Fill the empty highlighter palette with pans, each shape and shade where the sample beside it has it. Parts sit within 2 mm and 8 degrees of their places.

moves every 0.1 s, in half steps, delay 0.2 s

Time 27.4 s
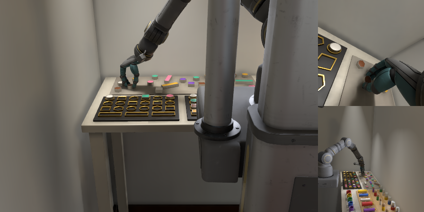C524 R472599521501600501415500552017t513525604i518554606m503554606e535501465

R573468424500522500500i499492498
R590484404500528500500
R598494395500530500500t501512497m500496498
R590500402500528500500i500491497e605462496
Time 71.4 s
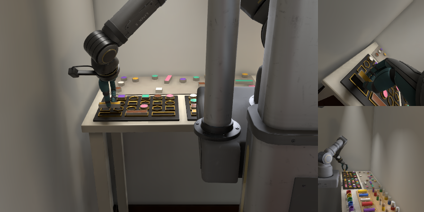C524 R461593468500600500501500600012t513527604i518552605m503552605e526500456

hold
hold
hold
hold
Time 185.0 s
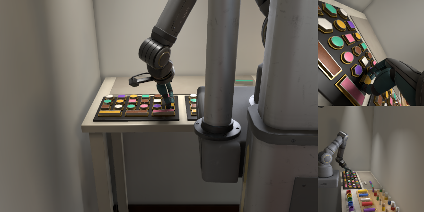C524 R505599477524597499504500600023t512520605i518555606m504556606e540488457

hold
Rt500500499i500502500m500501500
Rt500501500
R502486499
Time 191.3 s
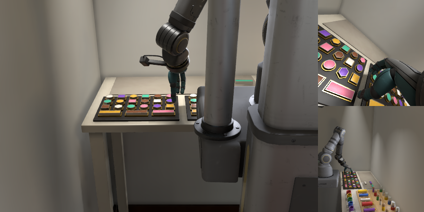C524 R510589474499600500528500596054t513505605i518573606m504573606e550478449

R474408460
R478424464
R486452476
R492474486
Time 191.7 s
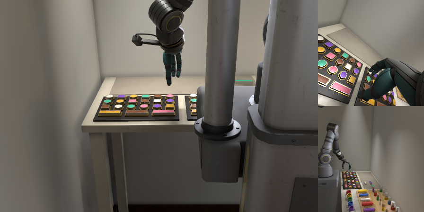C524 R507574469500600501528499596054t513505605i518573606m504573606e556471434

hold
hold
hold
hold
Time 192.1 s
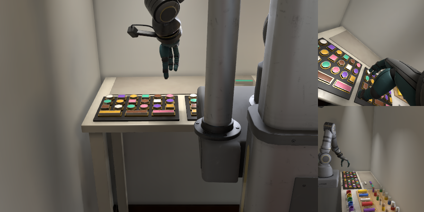C524 R505569466500600500528500596054t513505605i518573606m504573606e557470428

hold
hold
hold
hold
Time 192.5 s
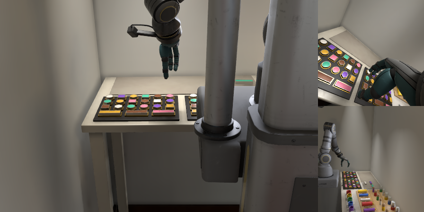C524 R505569466500600500528500596054t513505605i518573606m504573606e557470428

hold
hold
hold
hold
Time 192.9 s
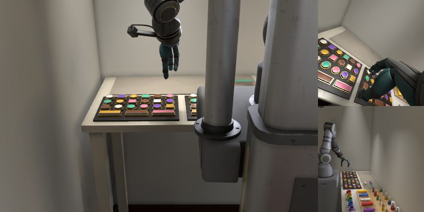C524 R505569466500600500528500596054t513505605i518573606m504573606e557470428

done
